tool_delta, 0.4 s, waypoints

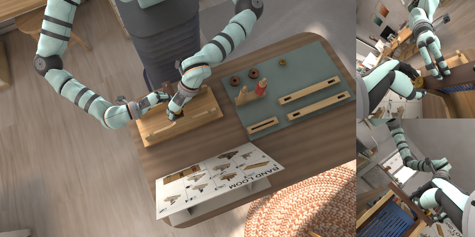R -131 892 360, 67 69 26, 65 -72 26, 0, tips 11 45 100, 19 47 107, 2 51 110. L -93 879 309, 0 100 0, 65 0 76, 33, tips 13 -16 104, 18 -62 105, 3 -62 105. Base. Camera 1117, -10 95 30, 99 10 0

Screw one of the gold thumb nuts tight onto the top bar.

R499493507502500501500t503496502i498491496m501486494 L499499501500500500488t500494500i500506500m500508500 B500500500
